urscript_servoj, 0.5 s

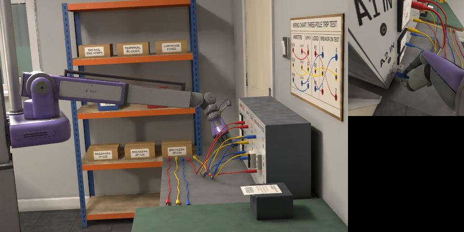R joints -2 79 280 -37 -74 134, 862 -83 865, 47 -3 -88, -37 -91 -17, 0, tips 15 36 122, 16 60 122, 7 33 73, -8 30 66, -17 31 59. Torso joints 697. Base. Camera -71 -1974 1391, 32 93 -18, 94 -34 -5
servoj([-0.0395, 1.3826, 0.280, -0.6449, -1.2881, 2.3456])
rq_move(255)
set_thumb([0.015, 0.036, 0.122])
set_index([0.016, 0.060, 0.122])
set_middle([0.007, 0.033, 0.073])
set_ring([-0.008, 0.030, 0.066])
set_little([-0.017, 0.031, 0.059])
set_torso([0.697])
set_base([0.000, 0.000, 0.0000])

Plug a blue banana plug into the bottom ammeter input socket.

servoj([-0.0362, 1.3857, 0.293, -0.6443, -1.2891, 2.3412])
set_thumb([0.019, 0.058, 0.112])
set_index([0.020, 0.037, 0.114])
set_middle([0.007, 0.033, 0.070])
set_ring([-0.009, 0.030, 0.063])
set_little([-0.017, 0.031, 0.058])
